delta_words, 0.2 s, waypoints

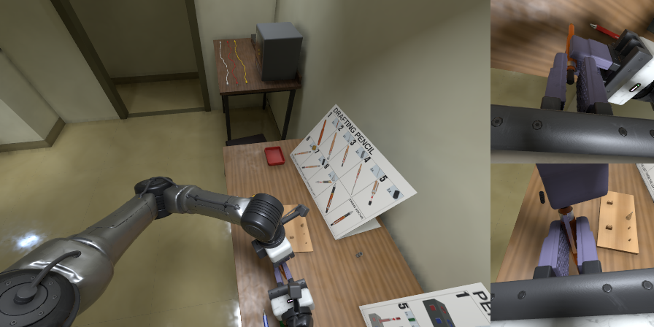R 98 615 129, -18 25 95, 93 -26 25, 12. L 89 564 151, 31 93 -19, 37 -30 -88, 15. Base. Camera 751, 0 78 63, 100 0 0

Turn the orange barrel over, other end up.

R right 0 close 12 L left 4 up 14 away 5 tipaway 0 B500500500
